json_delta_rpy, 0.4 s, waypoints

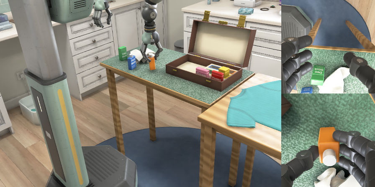R 415 -156 874, -1 0 -100, -82 57 1, 25, tips 0 -21 144, 23 16 145, 0 22 146, -23 20 146. L 435 267 991, -1 0 -100, 100 2 -1, 46, tips 0 33 145, 23 -31 147, 0 -32 147, -23 -31 147. Base. Camera -583 -1195 1462, 57 66 -49, 73 -68 -8

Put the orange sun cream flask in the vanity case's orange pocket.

{"right": {"position": {"x": 7.6, "y": -17.4, "z": 97.1}, "rotation": {"roll": -0.5, "pitch": -0.3, "yaw": 1.8}, "grip": 0.08, "thumb": {"thumb_x": 0.0, "thumb_y": 11.1, "thumb_z": -3.6}, "index": {"index_x": 0.0, "index_y": -1.4, "index_z": -0.1}, "middle": {"middle_x": 0.0, "middle_y": -11.0, "middle_z": -3.0}, "ring": {"ring_x": 0.0, "ring_y": -6.8, "ring_z": -1.9}}, "left": {"position": {"x": 0.1, "y": 0.1, "z": 0.0}, "rotation": {"roll": 0.0, "pitch": 0.0, "yaw": -0.1}, "thumb": {"thumb_x": 0.0, "thumb_y": 0.4, "thumb_z": 0.1}, "index": {"index_x": 0.0, "index_y": -0.4, "index_z": 0.1}, "middle": {"middle_x": 0.0, "middle_y": -0.4, "middle_z": 0.1}, "ring": {"ring_x": 0.0, "ring_y": -0.4, "ring_z": 0.1}}, "base": {"forward": 0.0, "left": 0.1, "turn_left": 0.0}}
